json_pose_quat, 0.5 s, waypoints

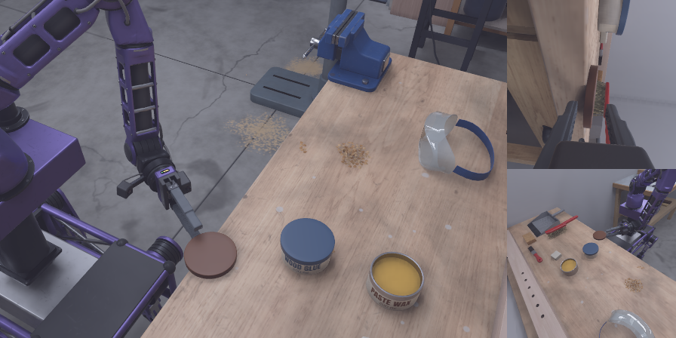R 447 88 10, 86 -50 -8, 7 -4 100, 34. Camera 807 -361 746, -33 62 -71, 88 47 0
{"arm": {"position": [0.447, 0.088, 0.010], "rotation": [0.589, 0.636, 0.368, 0.337], "gripper": 0.034}}

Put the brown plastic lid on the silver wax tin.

{"arm": {"position": [0.459, 0.080, 0.010], "gripper": 0.005}}
